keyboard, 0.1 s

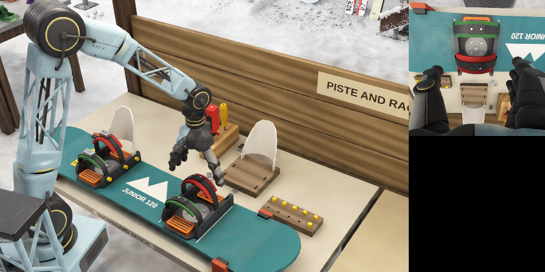R -84 1014 1240, -3 100 -3, -77 0 64, 152, tips 0 -89 177, 30 86 181, 0 87 178, -30 87 178. Base. Camera 1239, -4 58 81, 100 6 0

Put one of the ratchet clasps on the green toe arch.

> d2 f1 w14 e3 x17 thumb 0 3 0 index 0 -2 0 middle 0 -3 0 ring 0 -4 0
